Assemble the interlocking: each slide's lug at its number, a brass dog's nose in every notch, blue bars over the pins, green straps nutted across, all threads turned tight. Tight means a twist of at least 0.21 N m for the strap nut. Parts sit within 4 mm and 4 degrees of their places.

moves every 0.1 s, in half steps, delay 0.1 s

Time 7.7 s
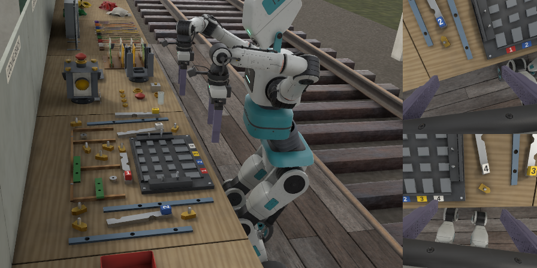C525 R485674722500600500492500600128e510619792 L516663596500600500492500600128e589607611

hold
B500500503
B500500510
B500500520
L502500499 B500500530
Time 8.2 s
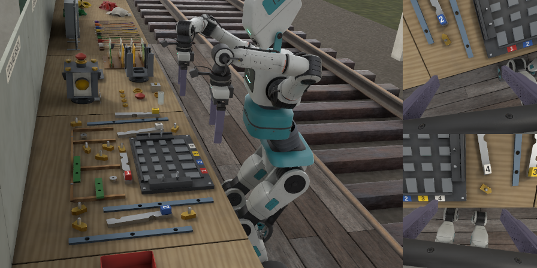C525 R486674719500600500489500599128e508619790 L520663593500600500489500599128e592607610

R501500497 B500500540
L502500499 B500500548
B500500555
L502500499 B500500562
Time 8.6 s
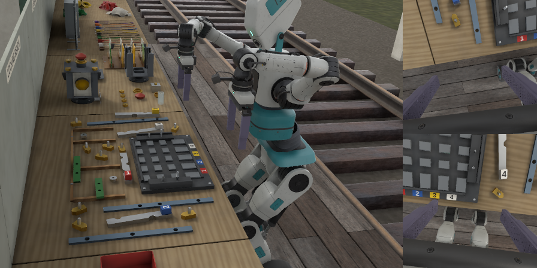C525 R488674705500600500477500597128e503619780 L538663585500600500477500597128e605607611

L502500499 B500500568
B500500573
B500500576
B500500577
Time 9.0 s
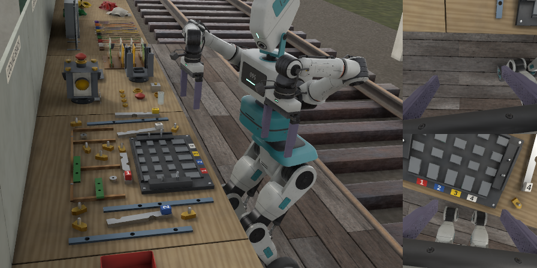C525 R498674680500600500454500589128e493619754 L575663576500600500454500589128e637608618

B500500578
B500500578
R502500499 B500500575
B500500572
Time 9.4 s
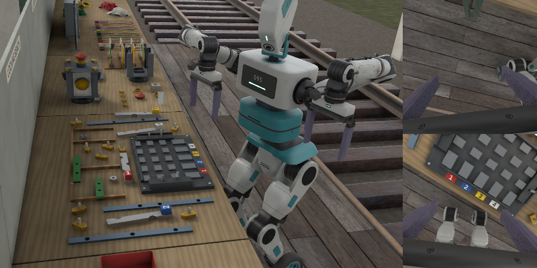C525 R513674658500600500434500575128e491619729 L613663575500600500434500575128e663608631

B500500567
B500500562
R498500501 B500500555
B500500547
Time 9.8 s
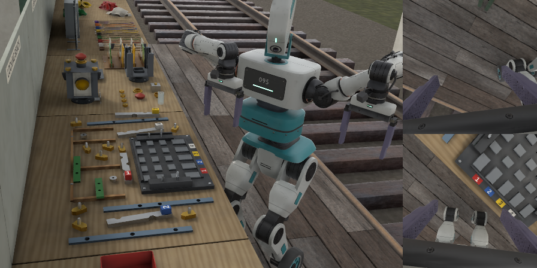C525 R529674644500600500421500561128e494619709 L643663582500600500421500561128e681608646

B500500539
B500500530
L497500499 B500500520
R498500501 B500500509
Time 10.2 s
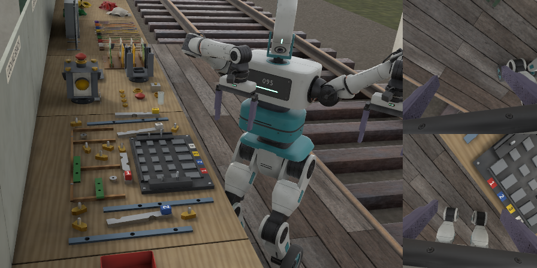C525 R538674638500600500415500553128e496619699 L658663587500600500415500553128e689608654

L497500499 B505500501
B516500497
B531500496
B544500494
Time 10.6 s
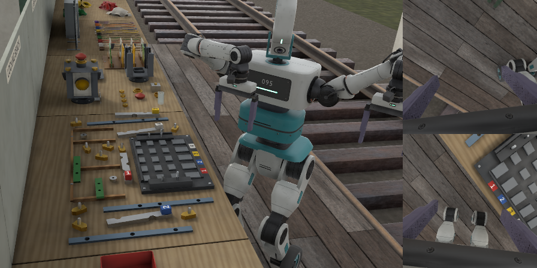C525 R534674633500600500416500554128e492619694 L653663582500600499416500554128e685608648

B553500493
B555499492
B552499493
B543500494
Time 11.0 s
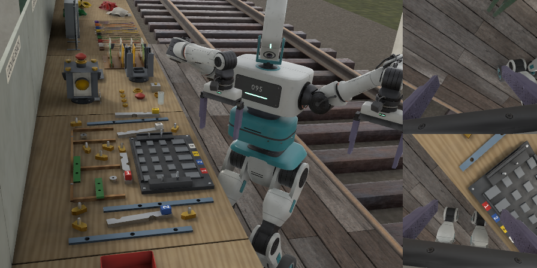C525 R518675614500600500417500556128e479619677 L637663560500600500417500556128e670607626

R501498502 B531500495
B515500497
B504500496
B500500488
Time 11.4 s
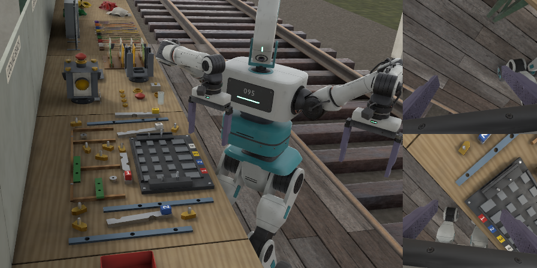C525 R512675607500600500418500557128e473619670 L630663552500600500417500557128e664607618

B503500476
L495500498 B506500464
R496502500 L495500498 B509500453
L497500499 B511499443
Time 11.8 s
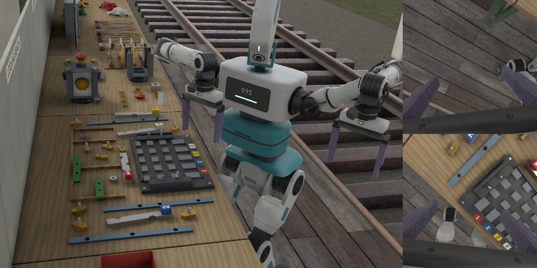C525 R502674613500600500424500565128e469619680 L613663545500600500424500565128e654607607

R498500501 B512499436
B513499430
B514499427
B514499425
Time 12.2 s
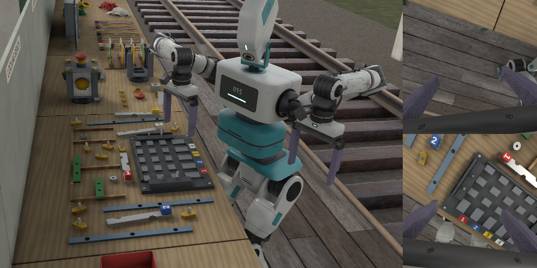C525 R481674626500600500439500580128e464619698 L575663536500600500439500580128e628607588

B513499426
B513499428
B512500432
B511500439
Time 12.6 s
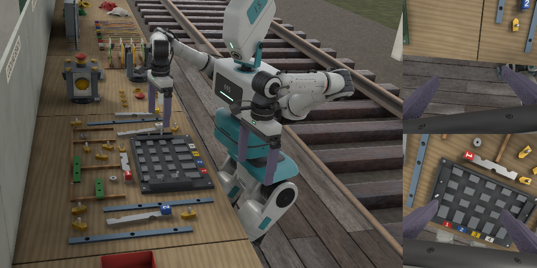C525 R463674644500600500459500591128e462619718 L535663535500600500459500591128e598607574

B509499447
B508499457
B506500468
L502500499 B504500479
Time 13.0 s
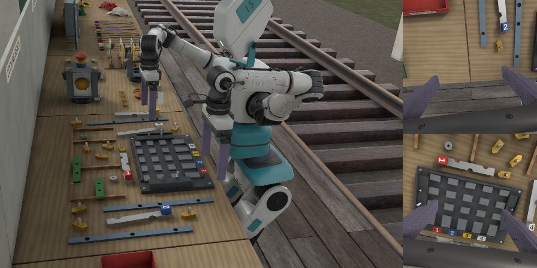C525 R455674656500600500471500596128e463619729 L512663539500600500471500596128e581607570

R501500497 L504500498
R502500499 L504500500
hold
hold
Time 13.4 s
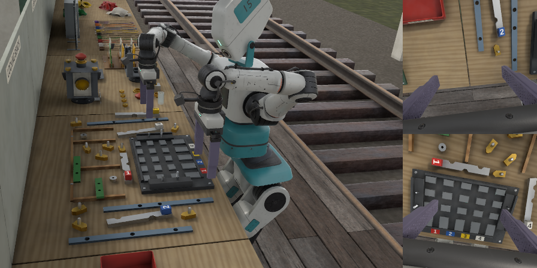C525 R454674658500600500473500596128e464619732 L508663540500600500473500596128e577607569

hold
hold
L502500499
L505502497
L509504495504498503500
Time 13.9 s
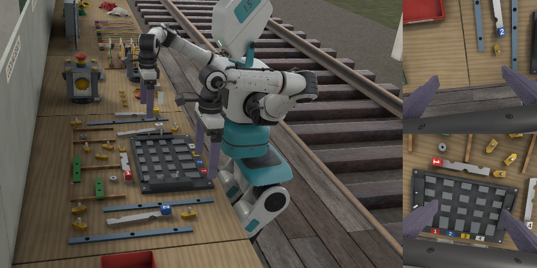C525 R454674658500600500473500596128e464619732 L509663540500600500473500596128e577608569

L513508495506496504500
L519512493506496504500
L521514494507496505500
L521518494510496506500
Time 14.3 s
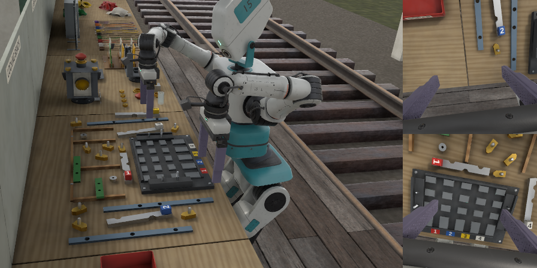C525 R454674658500600500473500596128e464619732 L513666539496600505470494595128e582612567

L524524494511496508500
L523528497513498509500
L519532502515500508500
L513538507517500507500
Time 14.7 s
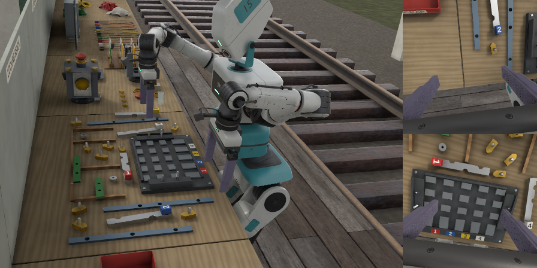C525 R454674658500600500473500596128e464619732 L517672538489598515469482594128e589621563

L506542512518502509500e519558479
L500544518519506511500e519568479
L490546525519508511500e507566478
L479544533518512509500e493566477
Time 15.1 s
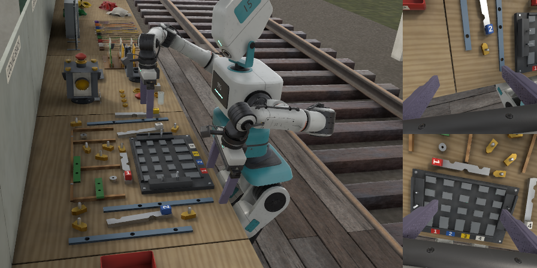C525 R454674658500600500473500596128e464619732 L517681542482594530475466591128e592635559

L471540540516516510500e484566477
L463536546516518510500e478564480
L454530550515520508500e465556480
L449524553513522507500e455552478
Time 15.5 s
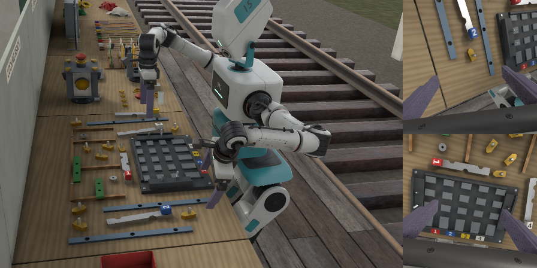C525 R454674658500600500473500596128e464619732 L509689552481588544490454588128e587648554

L445518555510522506500
L441514552506520504500e441538485
Re500496500 L439512547502514499500e434526489
Re502498499 L437512539497508495500e430512491
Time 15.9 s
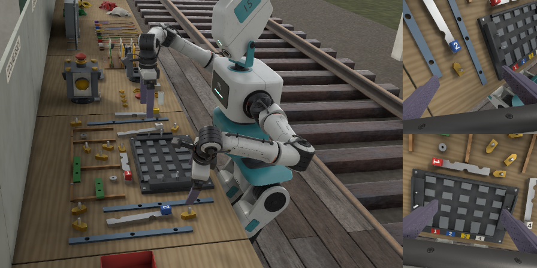C525 R454674658500600500473500596128e464618732 L496693563486585551504449586128e574657551

L436508533495502489500e425504493
Re502498499 L438506525490494485500e425492498
Re502498499 L441506517484490486500e429482502
L444498508480488488500e434476507
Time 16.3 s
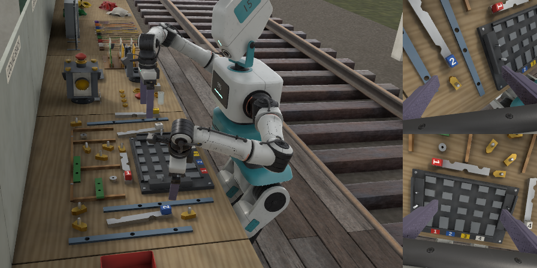C525 R454675658500600500473500596128e464618732 L484695569494589545498455589128e561657550

Re496506500 L447494502478486487500e437470509
L451490496476484488500e444462513
L456484493475482490500e455460514
L463478490475482495500e460462514
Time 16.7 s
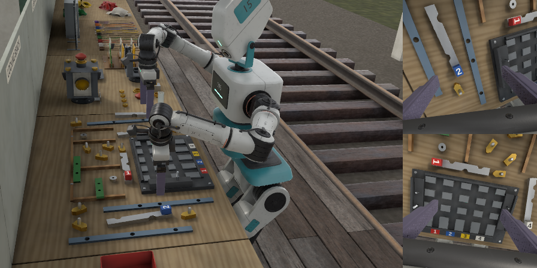C525 R454675658500600500473500596128e464619732 L473693569499596529484472595128e547650552

L469478487476484497500e467462515
L472478485478486496500e472462516
L478476484480488497500e474466515
L484476486482488500500e486472512
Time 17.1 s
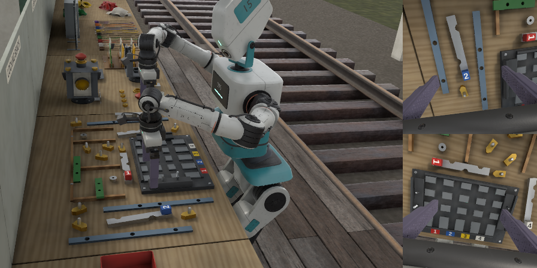C525 R454675658500600500473500596128e464619732 L466688566500599511472490595128e539641556

L487480488485490501500e489476510
L489486492489494501500e493482508
L493492495493496499500
L498496496
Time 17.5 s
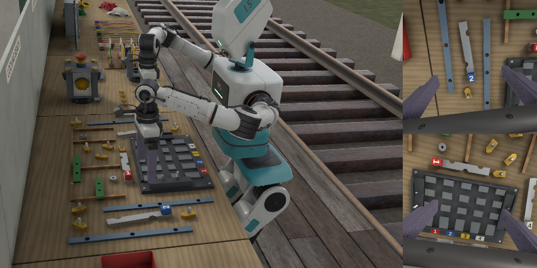C525 R454675658500600500473500596128e464619732 L463684563500600500465500594128e535635559

L499498498
hold
hold
hold
R496508527500500500460
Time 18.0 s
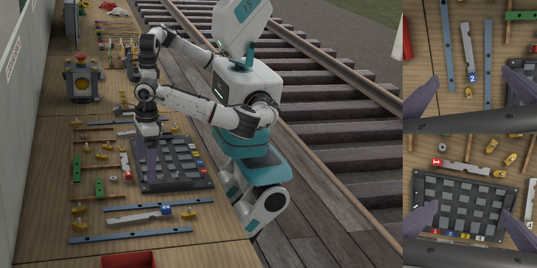C525 R454674658500600500473500596128e464619732 L463683563500600500465500594128e535635559

R492518556500500500460
R486528583500502500460
R484532600
R483536612502502499460e500520610
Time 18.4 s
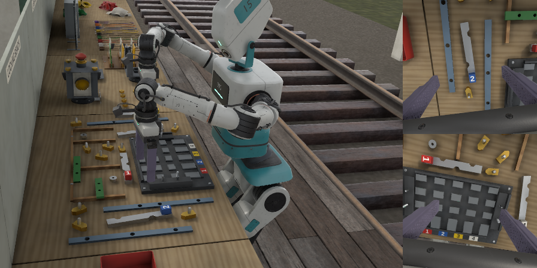C525 R452678669500600500474500596113e462621743 L463684563500600500465500594128e535635559

R481540617502502499460e509522610
R480540620502502499469e516532611
R480540620e524538609
R482540619e532540603
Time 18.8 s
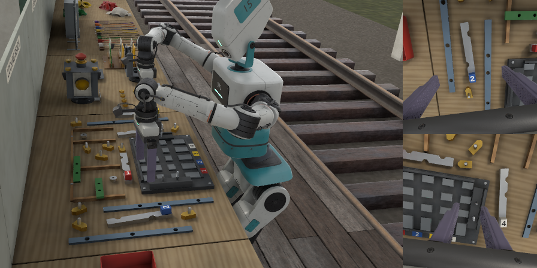C525 R447688698500600500475500597042e465629774 L463684563500600500465500594128e535635559

R482540619502502499500e541540598
R480542620e547544593
R479544618502502499500e553546585
R481546617502502499500e559540576
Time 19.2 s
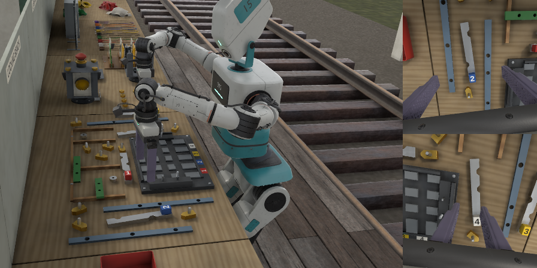C525 R444696721500600499476501597042e472637791 L463683563500600500465500594128e535635559

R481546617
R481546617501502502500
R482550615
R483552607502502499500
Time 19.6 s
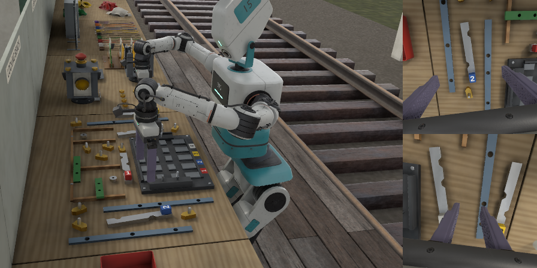C525 R439708751500600499477501597042e489649809 L463684563500600500465500594128e535635559

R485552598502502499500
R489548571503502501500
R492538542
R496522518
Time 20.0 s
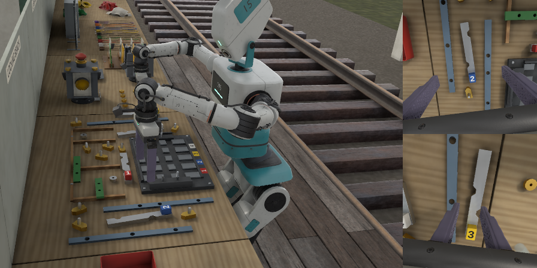C525 R436718768501600499478501598042e496653813 L463683563500600500465500594128e535635559

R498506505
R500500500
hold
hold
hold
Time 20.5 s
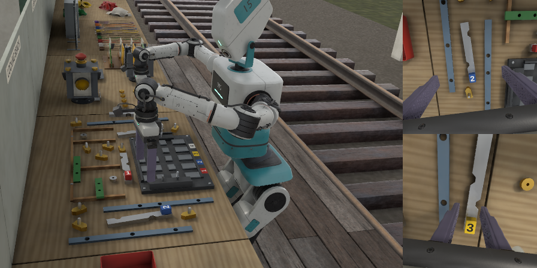C525 R436721771500600500479500598042e497653814 L463684563500600500465500594128e535635559

R485498501
R470498502500502500500
R465500502 L500500500
R470500502
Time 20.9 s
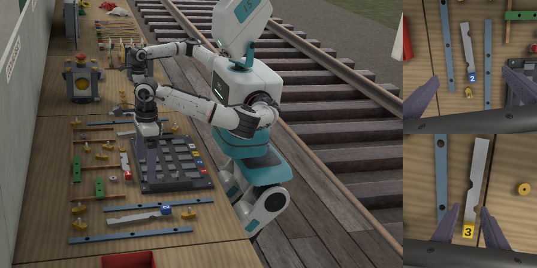C525 R431720771500600500480500598042e495653813 L463684563500600500465500594128e535635559

R481500503
R494500501
hold
hold
R501514502
